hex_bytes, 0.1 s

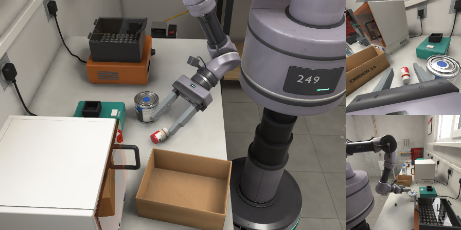R -25 669 670, -68 42 -60, -66 0 75, 64. Camera 725, 0 69 72, 100 0 0

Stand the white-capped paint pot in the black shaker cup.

7927FD8328008008006B8
